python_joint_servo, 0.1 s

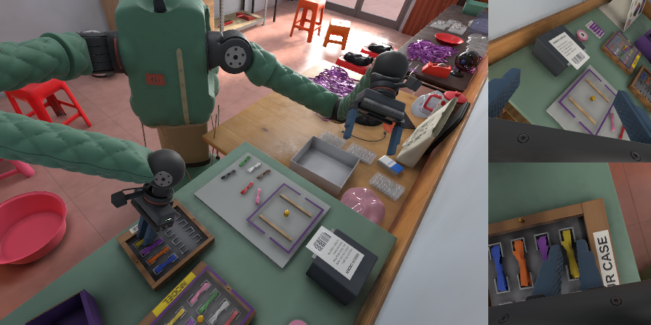R joints 110 25 -112 115 -97 92 140, 695 -49 30, 27 -37 -89, -80 -60 1, 18. L joints 9 61 31 126 -95 80 16, 616 519 234, 75 -40 -53, -32 -92 24, 110. Torso joints 451. Camera 1037 120 655, -67 14 -73, 15 99 6
right.servo_j([1.913, 0.445, -1.953, 2.010, -1.697, 1.601, 2.447])
right.gripper.move(0.018)
left.servo_j([0.150, 1.057, 0.538, 2.203, -1.653, 1.394, 0.281])
left.gripper.move(0.110)
torso.move(0.451)

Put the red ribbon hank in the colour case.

right.servo_j([1.923, 0.447, -1.945, 2.011, -1.686, 1.609, 2.442])
right.gripper.move(0.026)
